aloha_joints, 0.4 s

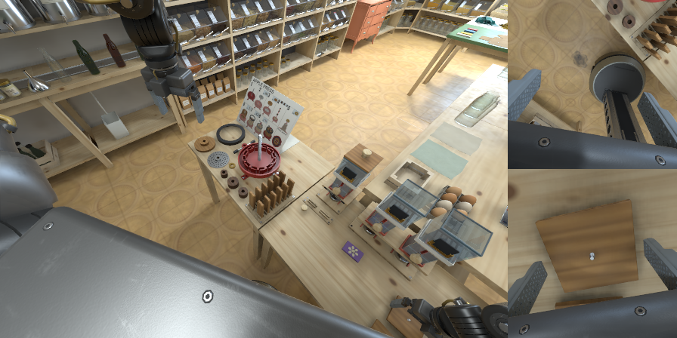R joints 55 67 -121 101 -28 -22 -39, 267 -480 37, 0 1 -100, -45 -89 0, 110. L joints 137 45 -129 112 -75 28 150, 471 361 509, 0 0 -100, 0 -100 0, 110. Torso joints 924. Base. Camera 121 24 832, 57 20 -80, 33 -94 0
[2.385, 0.783, -2.249, 1.958, -1.315, 0.485, 2.616, 1.00, 0.962, 1.173, -2.112, 1.762, -0.486, -0.388, -0.679, 1.00, 0.924, 0.000, 0.000, 0.000]

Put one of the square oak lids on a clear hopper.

[2.384, 0.783, -2.249, 1.958, -1.315, 0.485, 2.616, 1.00, 0.923, 1.137, -2.110, 1.708, -0.447, -0.376, -0.688, 1.00, 0.924, 0.000, 0.000, 0.000]
